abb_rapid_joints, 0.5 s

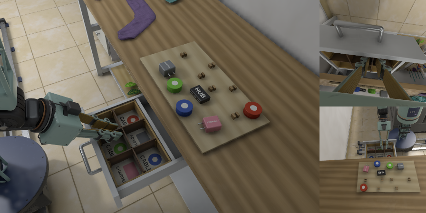R joints 50 56 139 -39 -52 -14, 570 -374 56, 66 -1 -75, 2 100 0, 26. Torso joints 154. Base. Camera 495 -850 755, 30 55 -78, 88 -47 0
MoveAbsJ [49.6,56.4,138.6,-39.0,-52.4,-14.1], vmax, fine, tool0;
g_MoveTo 26.0;
Set_torso [153.5];
Set_base [0.0,0.0,0.0];

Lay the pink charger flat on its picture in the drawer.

MoveAbsJ [49.2,54.1,139.2,-39.1,-50.7,-13.1], vmax, fine, tool0;
g_MoveTo 64.0;
Set_base [0.0,-0.1,0.0];
